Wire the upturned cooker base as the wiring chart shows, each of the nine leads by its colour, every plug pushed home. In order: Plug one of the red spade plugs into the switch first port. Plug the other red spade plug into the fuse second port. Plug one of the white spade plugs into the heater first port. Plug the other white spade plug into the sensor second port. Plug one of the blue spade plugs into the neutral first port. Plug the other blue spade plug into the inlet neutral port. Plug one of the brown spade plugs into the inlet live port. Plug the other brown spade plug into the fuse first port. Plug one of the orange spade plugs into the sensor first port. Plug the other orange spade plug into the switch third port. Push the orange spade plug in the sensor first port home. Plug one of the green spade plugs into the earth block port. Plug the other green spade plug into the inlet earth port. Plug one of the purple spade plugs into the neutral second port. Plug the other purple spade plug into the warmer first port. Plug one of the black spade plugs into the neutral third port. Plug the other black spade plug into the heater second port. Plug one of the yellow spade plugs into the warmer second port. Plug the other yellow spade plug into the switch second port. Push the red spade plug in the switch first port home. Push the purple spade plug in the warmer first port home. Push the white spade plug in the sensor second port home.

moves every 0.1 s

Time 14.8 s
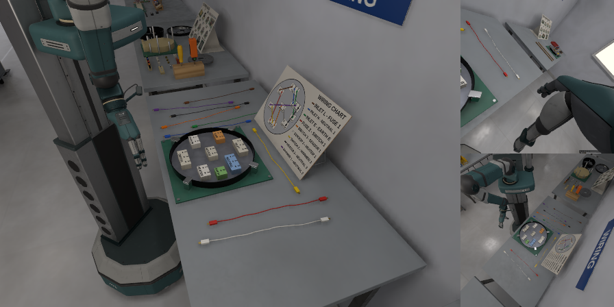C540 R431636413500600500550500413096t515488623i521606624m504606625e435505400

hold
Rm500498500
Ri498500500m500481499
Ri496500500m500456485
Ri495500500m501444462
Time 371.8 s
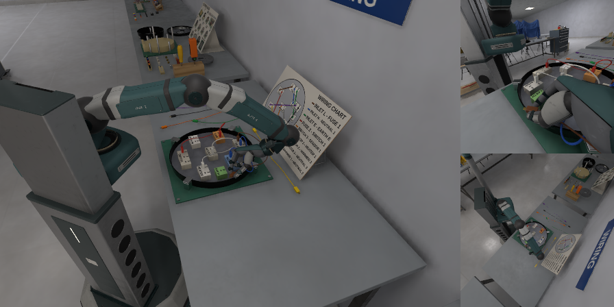C540 R507673431454568443425505566001t516536624i516559626m506544567e477594438

R509454503493507479500t500507498m500500497
R514459505492510472500t500506498i501493498
R519472506492512467500t500507498
R523485507493514465500t501509497i502491497m500500499
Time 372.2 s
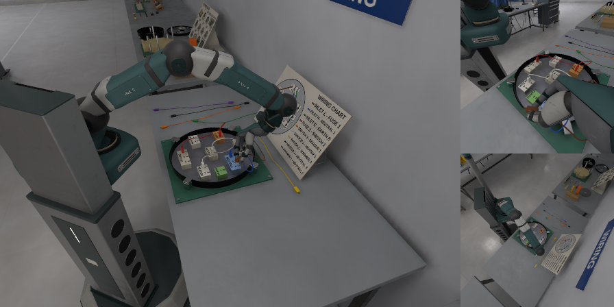C540 R513658433473575440442537572001t516535624i516559626m507544564e467570439

R528494508495516465500t501510497i502489497
R532496509497517465500t501512496i502488496m500501499
R534497509500517464500t501513496i502487495
R535497510502518464500t501514495i502486494
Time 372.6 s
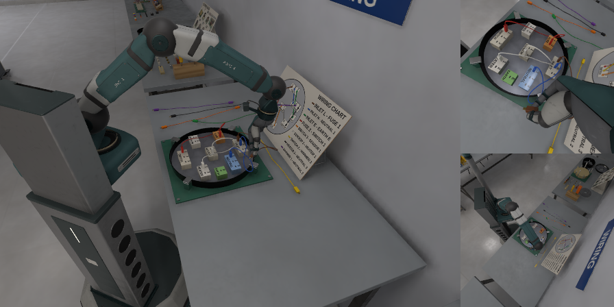C540 R526656437497579439486560579001t516535624i516558626m507545563e457557439

R536497511505518464500i502486495m500500499
R536497513507517465500
R535498514509517465500
R533498515512516466500
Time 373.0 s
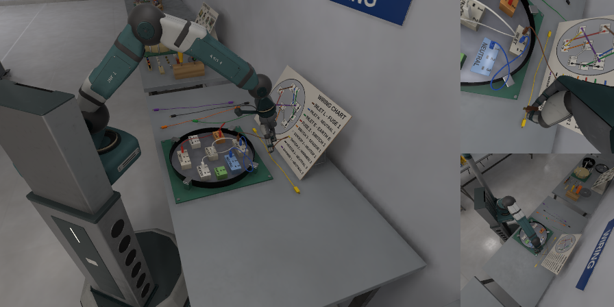C540 R542655442521580444534547581001t516536624i516558626m507545563e450550439

R530499516514515466500
R527499515515513467500
R519499512514509473500
R512500509511506480500
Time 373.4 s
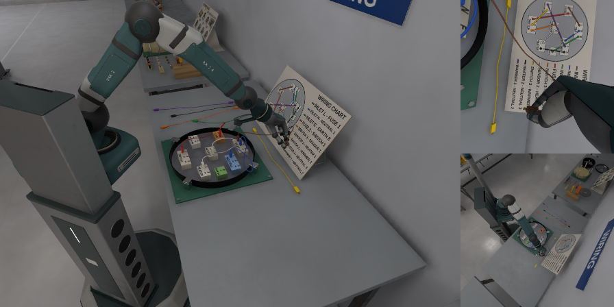C540 R554654447546576453562510578001t516536624i516558626m507545563e449550439

R506501506506503489500
hold
Rt501509497i502490496
Rt500506499i501493498
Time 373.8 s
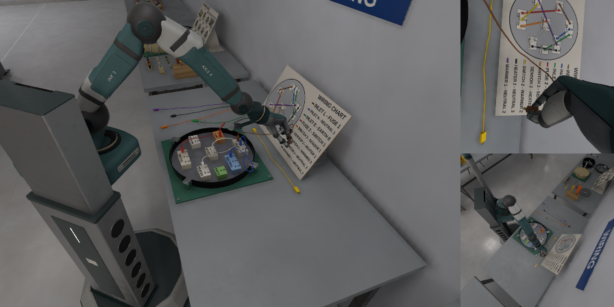C540 R556654449552573456565499576001t516536624i516558626m507545563e450550440

Rm500500501
Ri501494498
B498500503
B492500512
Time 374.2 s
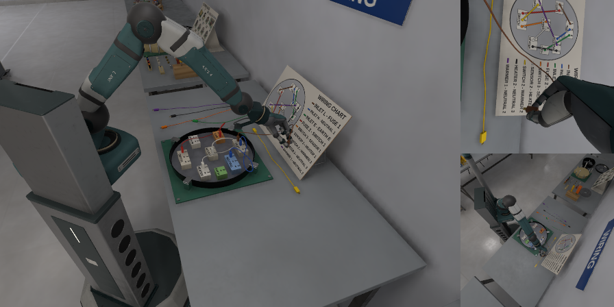C540 R555654449552573456565500576002t516535625i516559626m507545563e450550440

B484500526
R499499500 B476499540
B468498553
B461498562
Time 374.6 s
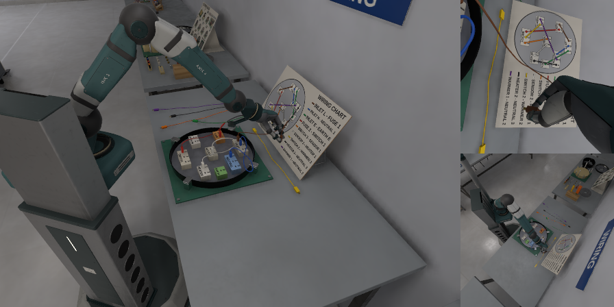C540 R548654458556573462556500583002t516535625i516559625m507545563e444550438

R499500500 B456497569
B453497576
B451496579
B451496578
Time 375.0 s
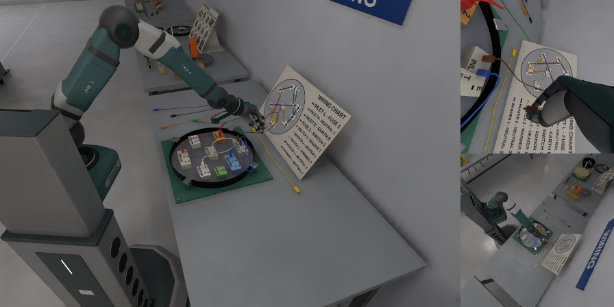C540 R532654472563573475538500593002t516535625i516559625m507545563e434550431

B452497576
B456497570
R500500501500500500500 B461497564
B466498555
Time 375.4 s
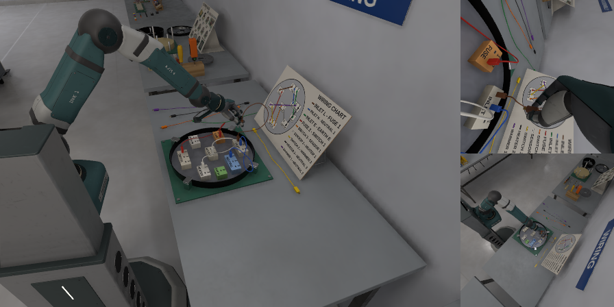C540 R512654483567573489517499598002t516535625i516559625m507545563e426550422

B473499541
R501500500 B481499529
R501501501 B491499517
R501501500 B494499506
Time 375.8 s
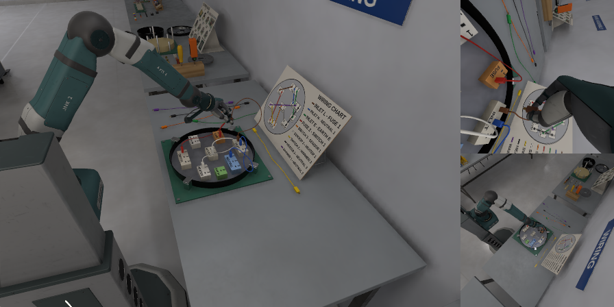C540 R504654486568573495508499600002t516535625i516559625m507545563e423550417

B488499503
Rt501507497m500499501 B476499506
B463499508
R500499499 B452499508
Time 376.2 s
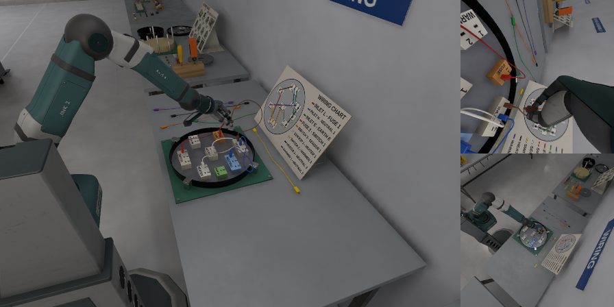C540 R504654480568573496506500600001t516536624i516559626m507544564e425550409

B443499510
B437499512
B433499513
B432499514
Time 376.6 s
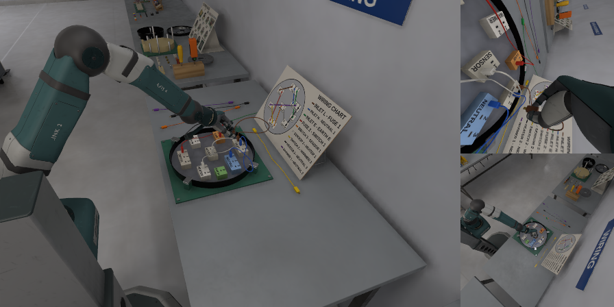C540 R507654460568573498503500600001t517536624i516559626m507544564e430550387

B433499515
B436499514
B442499512
B451500510
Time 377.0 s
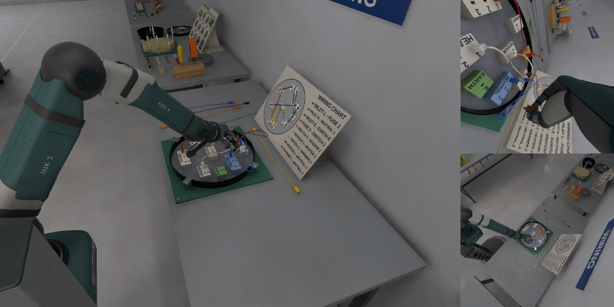C540 R510654440568573502498499600001t517536624i516559626m507544564e436550363

B461500507
B473500505
B486500504
hold
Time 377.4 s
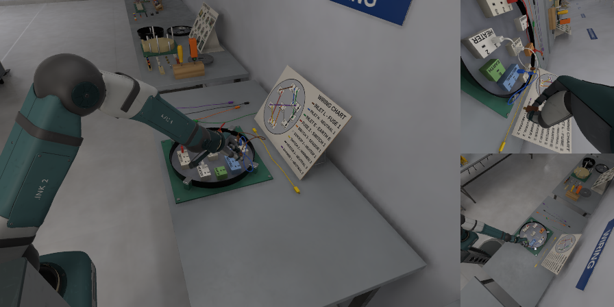C540 R512654430568573503497499600001t517536624i516559626m507544564e440550352

hold
hold
hold
hold
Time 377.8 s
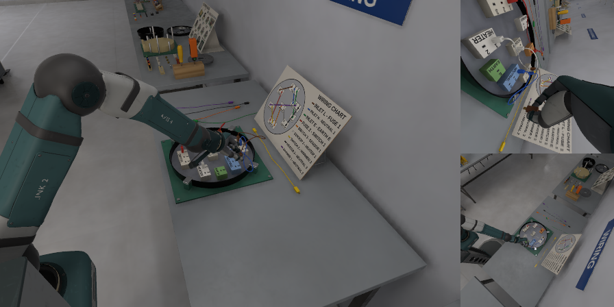C540 R512654430568573503497500600001t517536624i516559626m507544564e440550353

hold
hold
hold
hold
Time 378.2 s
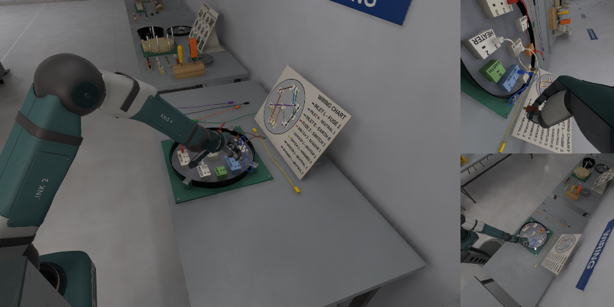C540 R512654430568573503497500600001t517536624i516559626m507544564e440550353

R498501512500499500500i501492498
R496501526500497500500t501508498i501491497m500501499
R492502543501495500500
R489502553501494500500
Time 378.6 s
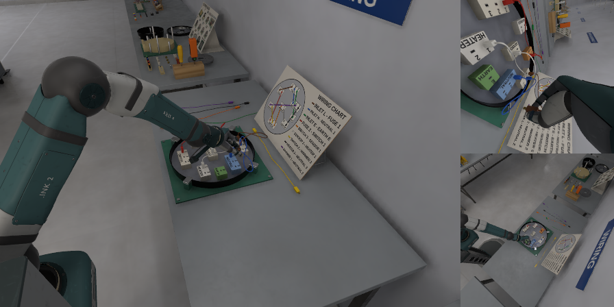C540 R510654440568573506493499600001t517535624i516559625m507545564e440554357

R485503559501493500500t501510497i501491497m500500499
R482503562501493500500t501512496i502489496
R479503562502493500500t501514496i502487496
R476503562502493500500t501516495i502485495
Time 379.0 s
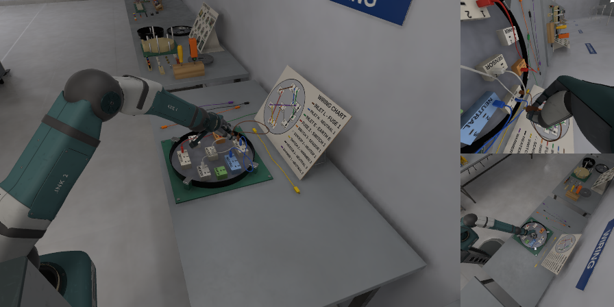C540 R504656465566574513483498598001t517536624i516558625m507545563e440564368

R473503562501492500500t502517494i503483494
R471503562501492500500t502518493i504480492
R468503561502493500500
R467505558502493500500t501518493
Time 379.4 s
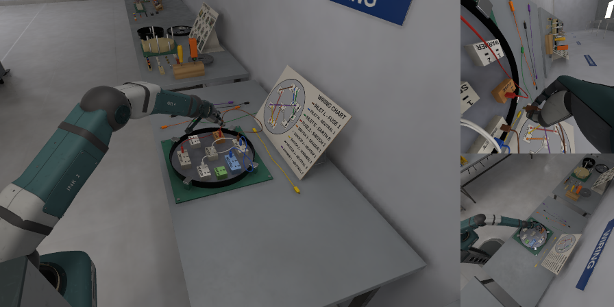C540 R494657490564574521473497596000t517537624i519559626m507545563e437579380

R472513545501494500500
R480522530501496500500
R490529515
R497530504
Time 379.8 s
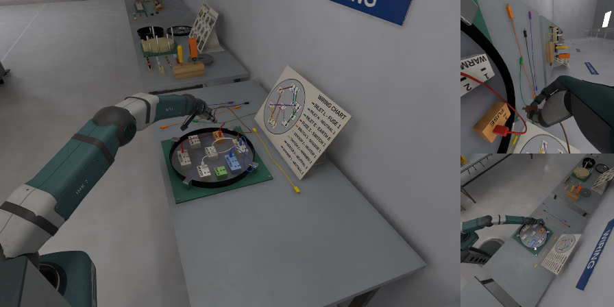C540 R486665503563574525467496594000t517537624i520559626m507545563e434595387

R503523496501501500500t502512496i498485494
R508513491t502507498i497490497
R509504490501502500500
R508500491i501491497
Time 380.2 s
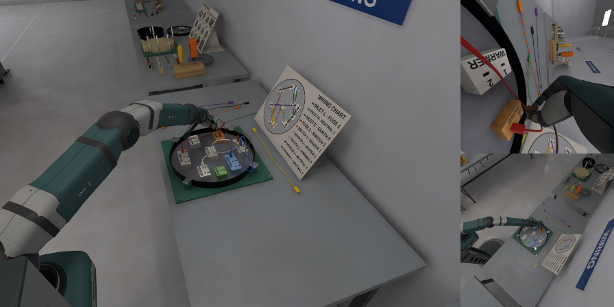C540 R488672501563574524469495595001t518536624i516559626m507545563e436596387

hold
R502500498499500500500
hold
hold
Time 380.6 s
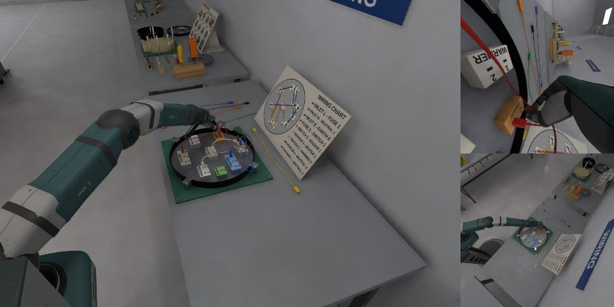C540 R489671499563574524470496595001t518536624i516559626m507545563e436595386

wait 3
R501500499
hold
Rt499508497
hold
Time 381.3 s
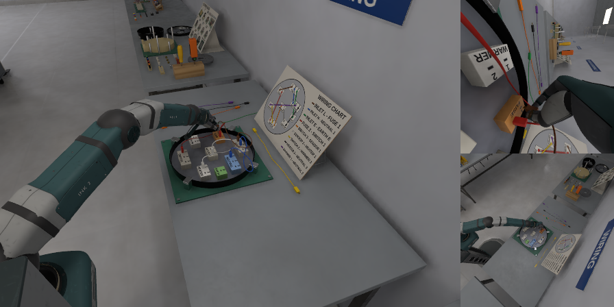C540 R490672499563574523470496595001t518536624i516559626m507545563e436595386

hold
R499502501495496497500
R499504502491493495500
R499507501493495496500
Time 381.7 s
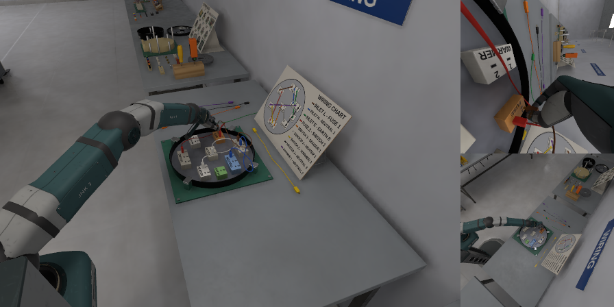C540 R489672499565573522465503594001t517535624i516559626m507545563e436598387

R500507500497498498500
hold
hold
Rt500510497i502489496
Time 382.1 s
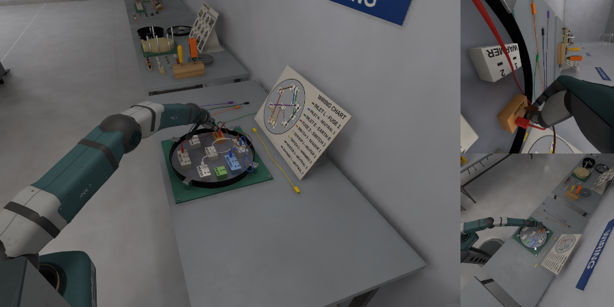C540 R489674500566572521463506593001t517536624i516559626m507545563e436599387

Rt500512496i502487495
Rt501514496i503485495
Rt501516494i503484494
Rt501518494i503482493
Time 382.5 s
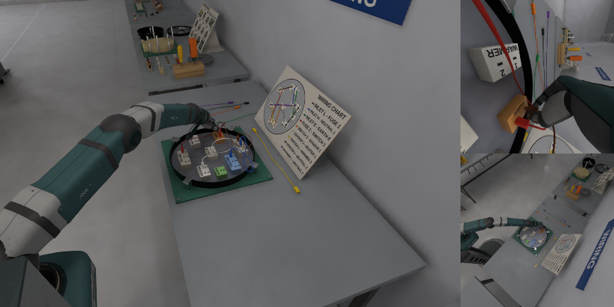C540 R489674500566572521463506593001t517536624i516559626m507545563e436599387

Rt501519493i503481492
Rt501519493i503479492
R501502500501502501500t502520492i504478491
R501502500503503502500
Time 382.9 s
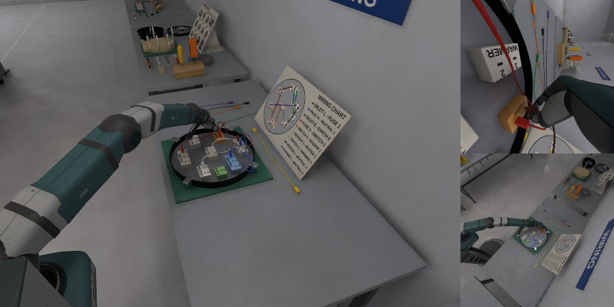C540 R489674500566572521464505593000t516536624i516558626m507545563e436599387

R501504499505504503500
R501505499505504503500
R501507498505504503500
R500509499505504503500
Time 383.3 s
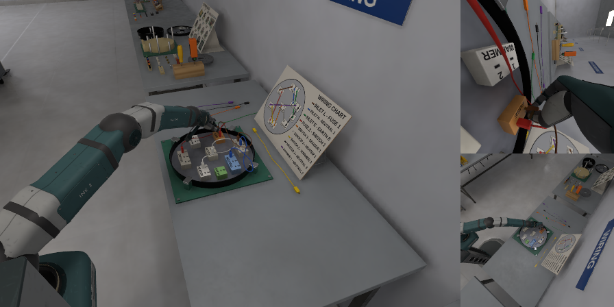C540 R490674499564573523469497595000t515537624i517559626m507545563e436598387

R500509499504503503500
R500510499503503503500
hold
Rt507519493
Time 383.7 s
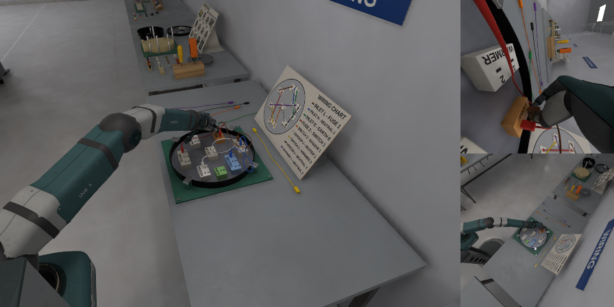C540 R490676499562574525473491596000t512538623i517559626m507545563e437598387

hold
hold
hold
hold
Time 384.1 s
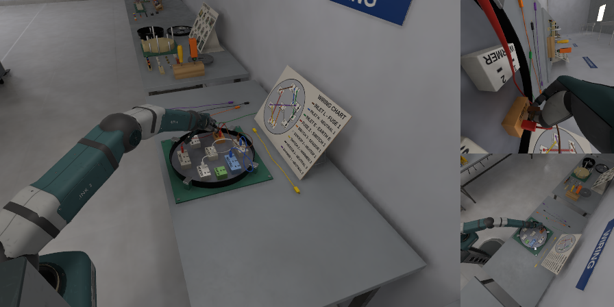C540 R490676499562574525473491596000t513537623i517559626m507545563e437598387

R500503500t504510497i501489496
R500502500t499500500i500499500
R500501500500500500500t500498500i500502500
R499499500t500496500i500503500
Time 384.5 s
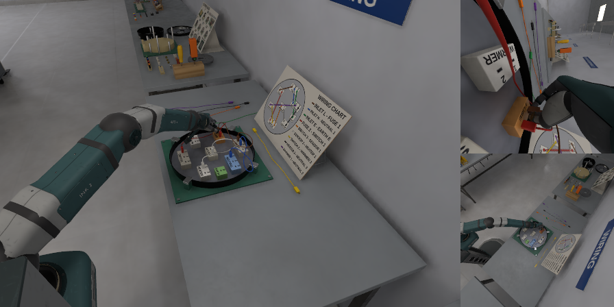C540 R490676499562574525473491596002t512536624i517561626m507545563e437598387

R496495500t501497500
R492490499
R487479497500499501500
R482468496t501499500i499500499m500499505
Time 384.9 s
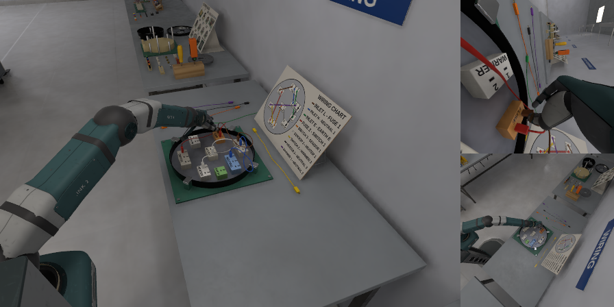C540 R486670499561575526472490595005t513533624i517562626m507545563e435593386

R478459502497499504500m500499506
R476458510493499506500t502498501m500500506
R478466516490499508500i499500500m500500503
R482478516490500507500m500500502
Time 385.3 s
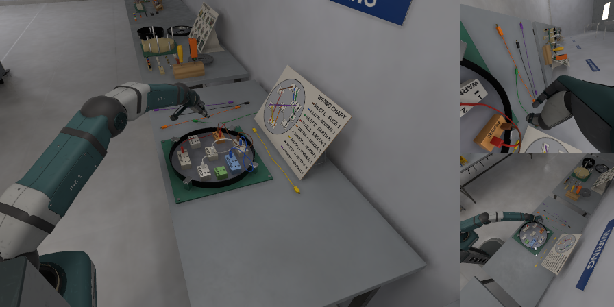C540 R477655502554582519471497596007t515531624i516563625m507544569e431586385

R489490510493500505500m499500502
hold
Rm500500502
Rm500500502
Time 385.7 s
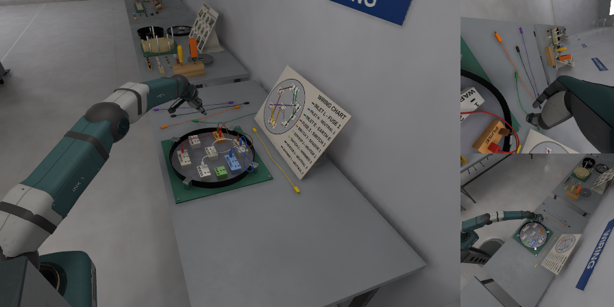C540 R475654504552584515471501596007t515531625i515563625m506544572e430591387

Rm500500502
Rm500500502
Rm500500502
hold
B501500500
B510500502
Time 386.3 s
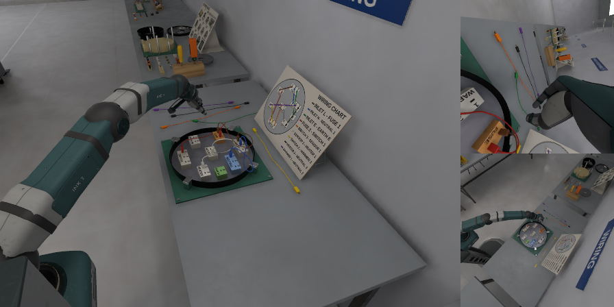C540 R475654504552584516471500596007t515531625i515562625m506544574e430591387

B525500506
B540500511
B549501514
B550501514
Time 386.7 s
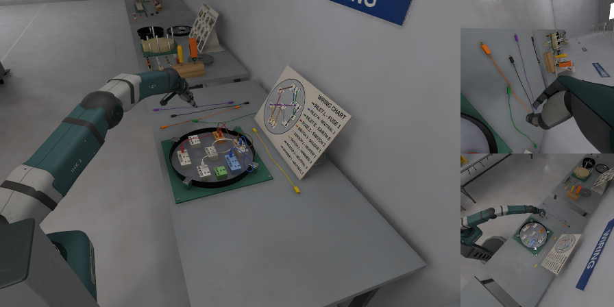C540 R461654522552584517468500595007t515531625i515562625m506544574e422591401

B543500511
B528500506
hold
hold
